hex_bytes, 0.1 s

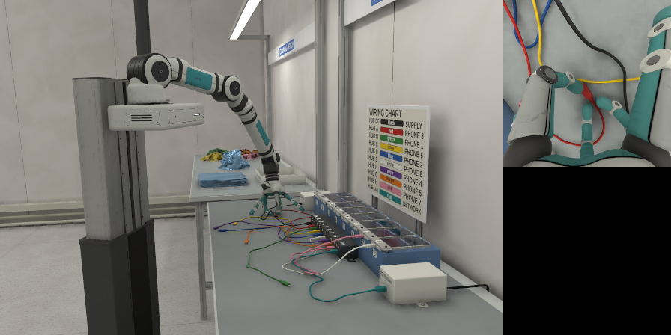R 91 507 1819, 6 95 -32, -19 33 93, 30, tips 0 -23 132, 112 -37 129, 14 18 133, -13 18 133, -113 -36 129. Base. Camera 1366, 0 16 99, 100 3 0

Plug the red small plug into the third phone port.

80580A80B800800800D02800800800800800800800800800800800800800800800800800800
